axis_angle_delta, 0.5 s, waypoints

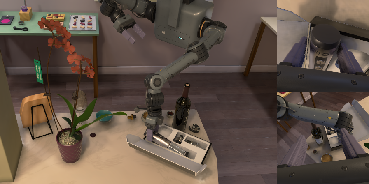R 554 33 491, 4 88 -47, 100 -4 0, 70. L 688 245 78, 11 11 -99, -98 -13 -13, 64. Base. Camera 1656 711 1150, -69 -40 -60, -55 83 7

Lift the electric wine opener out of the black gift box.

right position: 0.0 0.0 0.0
left position: 0.0 0.0 0.0; gripper: 3.0
base: 0.0 0.0 0.0
